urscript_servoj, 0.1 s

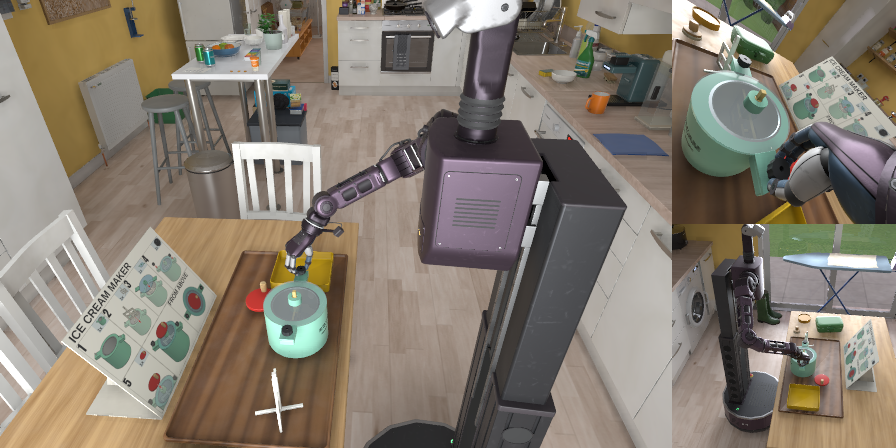R joints 18 58 -47 92 73 -35 -28, 429 -253 155, 0 -1 -100, 72 69 -1, 20, tips 13 23 104, 20 57 105, 6 55 105, -8 34 49, -18 34 44. Torso joints 850. Base. Camera 164 676 956, 14 -82 -56, -99 -16 -2
servoj([0.3077, 1.0073, -0.8134, 1.6112, 1.2725, -0.6092, -0.4927])
rq_move(193)
set_thumb([0.013, 0.023, 0.104])
set_index([0.020, 0.057, 0.105])
set_middle([0.006, 0.055, 0.105])
set_ring([-0.008, 0.034, 0.049])
set_little([-0.018, 0.034, 0.044])
set_torso([0.850])
set_base([0.000, 0.000, 0.0000])

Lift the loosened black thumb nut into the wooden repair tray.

servoj([0.4355, 0.9497, -0.8459, 1.4160, 1.6680, -0.8709, -1.1947])
rq_move(240)
set_thumb([0.014, 0.037, 0.100])
set_index([0.019, 0.050, 0.103])
set_middle([0.005, 0.049, 0.103])
set_ring([-0.008, 0.035, 0.048])
set_base([0.000, 0.000, -0.0003])
